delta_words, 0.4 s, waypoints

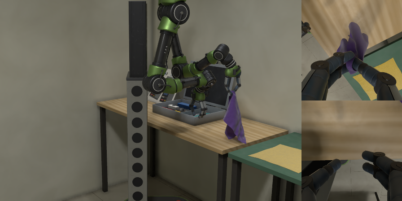R 276 579 2144, -1 100 0, 64 1 -76, 36, tips 0 -27 146, 12 26 147, -12 26 147. L 462 432 2091, 0 100 0, 100 0 3, 0, tips 0 6 146, 12 -4 148, -12 -7 147. Base. Camera 712, 0 23 97, 100 0 0

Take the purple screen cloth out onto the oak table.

R right 0 tipaway 0 open 1t500500500i500501500m500501500 L right 1 down 112 away 132 tipaway 0 open 1t500471482i500524486m500523487 B500500500
